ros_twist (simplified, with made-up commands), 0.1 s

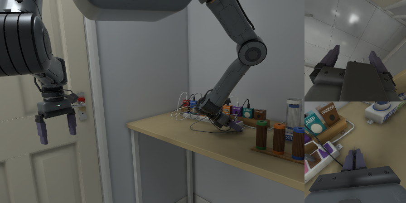R 185 -569 24, -27 -77 -58, -94 34 0, 11. L 160 242 143, 0 0 -100, 50 -87 0, 94. Base. Camera -629 213 375, 91 -37 -18, -39 -92 -6

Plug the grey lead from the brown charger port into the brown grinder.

right_twist: {linear: {x: -0.002, y: -0.012, z: 0.177}, angular: {x: 0.26, y: -0.37, z: -0.35}}
right_gripper: {position: 0.000}
left_twist: {linear: {x: 0.000, y: 0.000, z: 0.000}, angular: {x: 0.00, y: 0.00, z: 0.00}}
left_gripper: {position: 0.094}
cmd_vel: {linear: {x: 0.000, y: 0.000}, angular: {z: 0.00}}
